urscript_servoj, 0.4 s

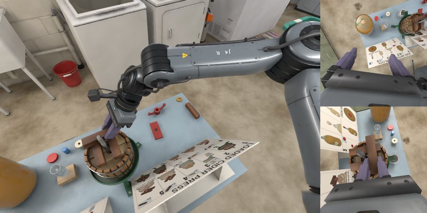R joints 113 33 -109 103 -40 27 -96, 503 6 273, 1 61 -79, 100 -1 0, 25. L joints 168 7 135 78 77 74 4, 434 442 563, 18 -11 -98, -48 -88 1, 94. Torso joints 640. Base. Head -29 53. Camera 225 -35 705, 53 -29 -80, -48 -88 0
servoj([1.9791, 0.5674, -1.8995, 1.7895, -0.7035, 0.4659, -1.6681]) # right
rq_move(187) # right
servoj([2.9364, 0.1138, 2.3539, 1.3594, 1.3511, 1.2858, 0.0641]) # left
rq_move(0) # left
set_torso([0.640])
set_base([0.000, 0.000, 0.0000])
set_head([-0.4992, 0.9247])

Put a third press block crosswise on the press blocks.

servoj([1.9756, 0.5684, -1.9005, 1.7917, -0.7017, 0.4625, -1.6694]) # right
rq_move(147) # right
set_head([-0.4974, 0.9246])
